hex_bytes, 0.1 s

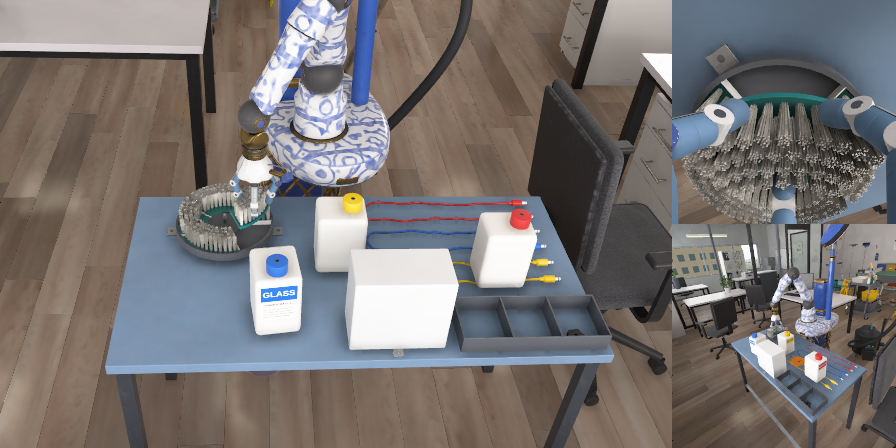R -134 1132 1447, 0 100 2, -84 1 -54, 55, tips 0 -34 146, 29 17 146, -33 19 147. Base. Camera 1272, 4 63 77, 100 -6 0

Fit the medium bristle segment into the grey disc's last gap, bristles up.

7FF80B8228047EF825B7D800800800800800800800800800800800800
